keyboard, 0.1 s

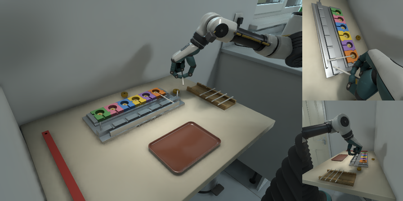R 129 331 697, 9 99 -9, -99 10 9, 0, tips 18 37 106, 20 51 108, 7 44 64, -10 41 58, -22 41 52. Base. Camera 425, 1 53 85, 100 -2 0

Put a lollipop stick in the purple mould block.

> a17 f1 s10 k1 q7 j1
